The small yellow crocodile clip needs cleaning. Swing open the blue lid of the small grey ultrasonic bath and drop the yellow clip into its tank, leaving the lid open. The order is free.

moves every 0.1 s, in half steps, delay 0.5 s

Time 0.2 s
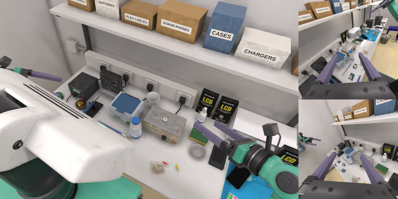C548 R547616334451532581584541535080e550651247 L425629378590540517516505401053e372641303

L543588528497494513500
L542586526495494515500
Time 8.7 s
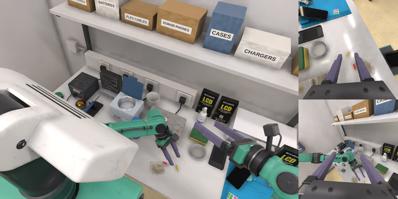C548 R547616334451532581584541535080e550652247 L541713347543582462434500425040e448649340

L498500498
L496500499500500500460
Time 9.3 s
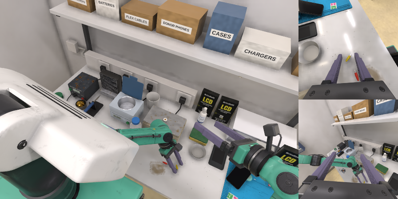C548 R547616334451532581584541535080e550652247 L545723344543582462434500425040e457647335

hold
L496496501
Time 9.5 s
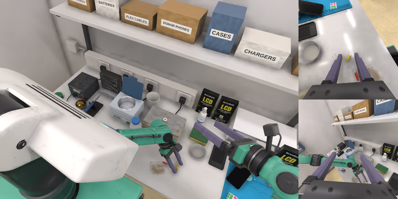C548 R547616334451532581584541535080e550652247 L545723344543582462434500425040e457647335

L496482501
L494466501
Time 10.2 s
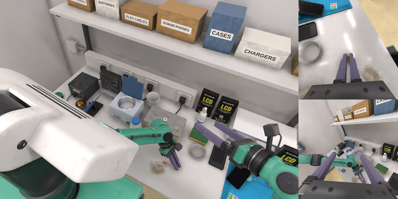C548 R547616334451532581584541535080e550652247 L545722344543582462434500425007e456647335

hold
hold
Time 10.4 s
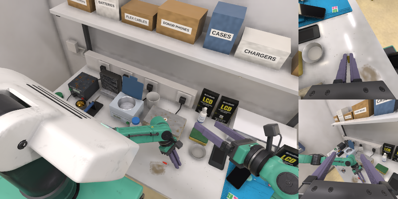C548 R547616334451532581584541535080e550652247 L544716345544582463434500424007e452648338

hold
hold
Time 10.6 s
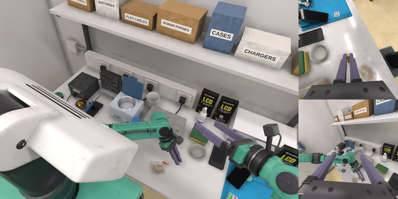C548 R547616334451532581584541535080e550652247 L544710345544582463434500425007e449648340

hold
L491480506500494498500
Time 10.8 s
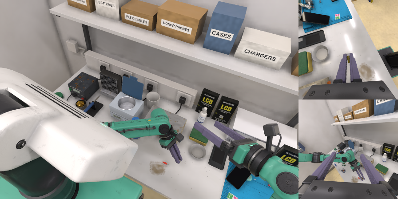C548 R547616334451532581584541535080e550652247 L544707345543582462434500425007e449647341

L483458514500486498500
L467438528500480498500
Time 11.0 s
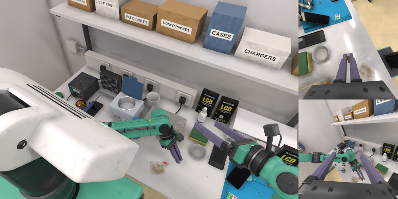C548 R547616334451532581584541535080e550652247 L544707345543582462434500425007e449647341

L454428541500474498500
L440432554498472498500
L432444564498472498500
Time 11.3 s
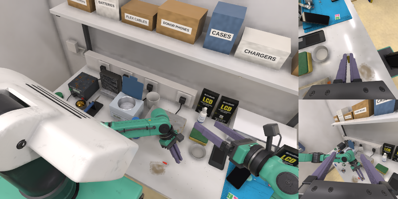C548 R547616334451532581584541535080e550652247 L544706345544582462435500424007e449647341

L427458569498470498500
L424466574500470498500e428494509
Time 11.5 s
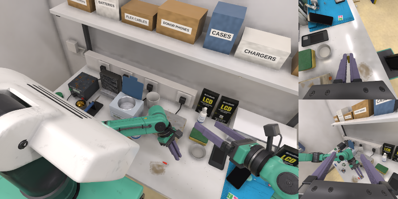C548 R547616334451532581584541535080e550652247 L540699349548581467442501419007e441649343

L420474575500470498500e430490507
L420480577500470498500e435492502
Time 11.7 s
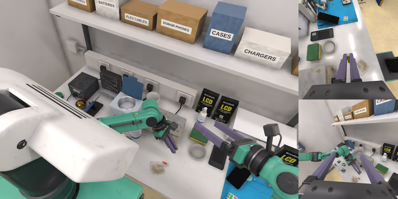C548 R547616334451532581584541535080e550652247 L536693353551581471449501414007e438650344

L421486579500470498500e440492499
L421490579500470498500
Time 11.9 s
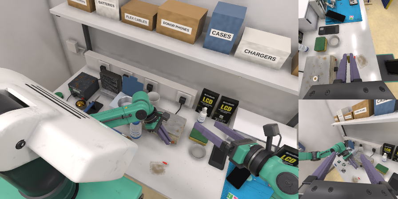C548 R547616334451532581584541535080e550652247 L529687361555580476459501409007e430650346

L421496579500470498500
L421502579500470498500
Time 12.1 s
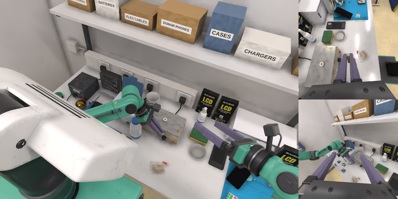C548 R547616334451532581584541535080e550651247 L518684371558580484472501404007e418649347

L423508580500470498500
L426514582500470498500
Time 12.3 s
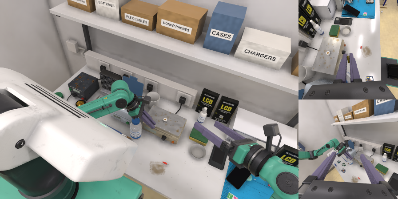C548 R547616334451532581584541535080e550652247 L512682377560579490481502402007e414649347

L430526581502470498500
L437538579502470500500
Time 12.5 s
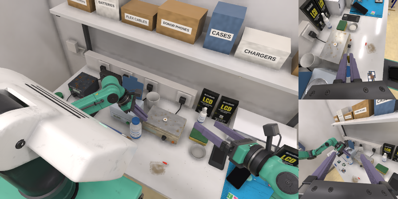C548 R547616334451532581584541535080e550652247 L503681386561579496492501400007e408648346

L454556571500470500500
L472568561500472498500
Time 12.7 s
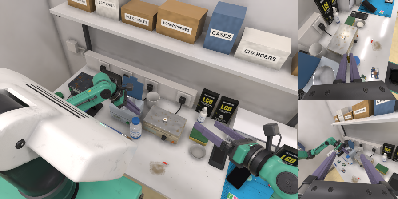C548 R547616334451532581584541535080e550652247 L495682395562578503504501400007e403647345

L495570542502480500500e529514500
L511560524502488500500e531510503
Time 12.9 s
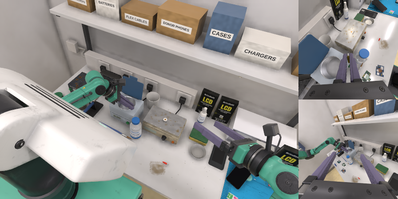C548 R547616334451532581584541535080e550652247 L487684404562578509515500401007e400646344

L515542511502494500500
L513526503
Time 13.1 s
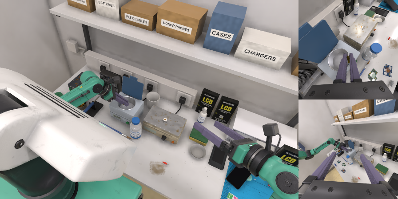C548 R547616334451532581584541535080e550652247 L479691415561577518528500404007e400647344

L508512498
hold
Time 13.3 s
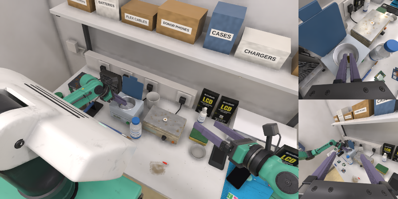C548 R547616334451532581584541535080e550652247 L478697419560577521535499406007e401648343

L500500498
hold
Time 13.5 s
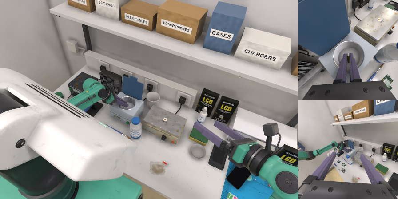C548 R547616334451532581584541535080e550652247 L479703422559577524538499407007e404649344

L500498498
L500498498500500500513
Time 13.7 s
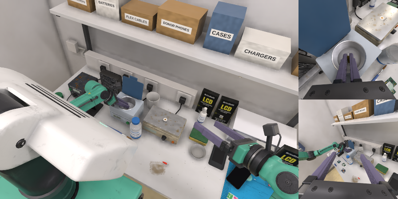C548 R547616334451532581584541535080e550652247 L481706422559577524538500408007e407649344

hold
hold
hold
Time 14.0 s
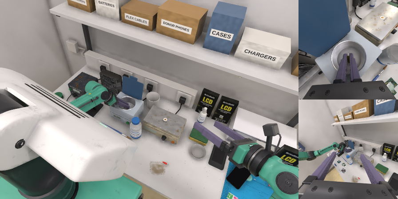C548 R547616334451532581584541535080e550652247 L481706422559577524538500408007e407650344

L498496498
L493484495
L484470493
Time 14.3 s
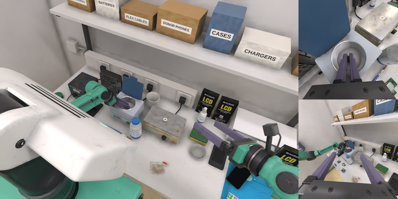C548 R547616334451532581584541535080e550652247 L481706422559577524538500408007e407650344

L473450488
L464432483500500500540
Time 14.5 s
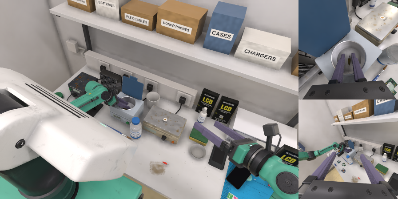C548 R547616334451532581584541535080e550652247 L481706422559577524538500408020e407650344

L455422481500500500540
L450418478500500500540
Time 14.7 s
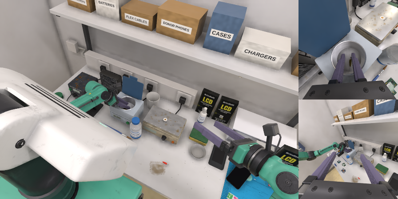C548 R547616334451532581584541535080e550652247 L481706422559577524538500408020e407650344

L450418476500502500540
L450420478498502500523
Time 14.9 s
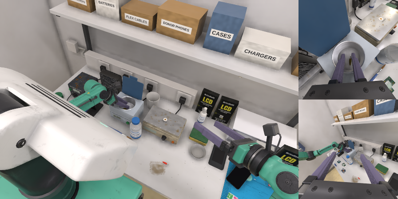C548 R547616334451532581584541535080e550652247 L480703421559577524538500408020e405649344

L461438482e458464495
L473458488
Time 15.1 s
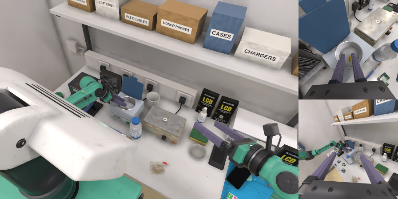C548 R547616334451532581584541535080e550652247 L476696420559577525539500408020e399648342

L486478493
L495492497
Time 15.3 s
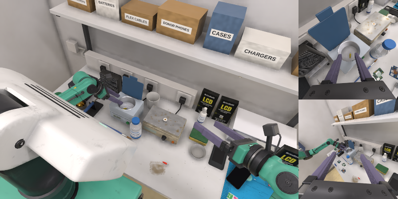C548 R547616334451532581584541535080e550652247 L470687418559577526539501408057e393645341

hold
hold
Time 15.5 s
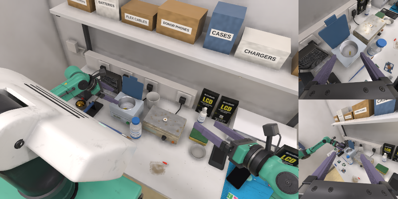C548 R547616334451532581584541535080e550652247 L465678415559577525539501408080e387641340

hold
hold
